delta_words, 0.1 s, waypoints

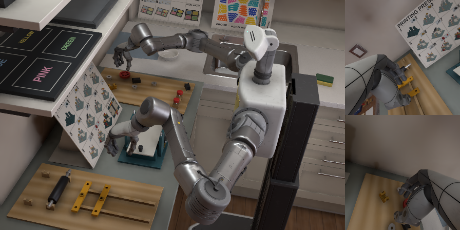R -176 1084 1819, 2 100 -1, -77 2 64, 43, tips 14 21 134, 25 80 136, 7 81 135, -11 81 132. L -114 1022 1144, 0 100 -1, 98 0 -19, 34, tips 14 -25 134, 25 -76 136, 7 -75 135, -11 -76 132. Base. Camera 1235, 4 60 80, 100 -6 0

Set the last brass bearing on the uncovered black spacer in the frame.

R left 29 down 17 away 2 tipaway 1 cw 4 tipleft 1 close 1t500500500m500500500 L right 0 tipaway 0t500500500 B500500500
